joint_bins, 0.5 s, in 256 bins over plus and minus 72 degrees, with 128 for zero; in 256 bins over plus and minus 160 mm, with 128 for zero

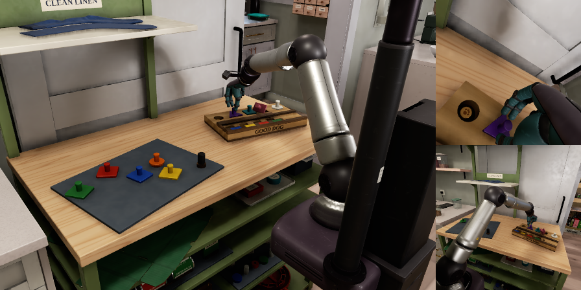R joints 22 42 0 67 9 31 -13, 709 -234 82, 6 -1 -100, 96 -27 6, 29, tips 14 25 124, 24 69 125, 6 69 125, -10 40 62, -22 40 56. Torso joints 600. Base. Camera -322 758 625, 67 -59 -45, -66 -75 2

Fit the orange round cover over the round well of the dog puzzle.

97 113 113 152 117 120 156 76 128 128 128 128 128 128 128 128 128 128 128 130 128 127 129 128 128 128 128
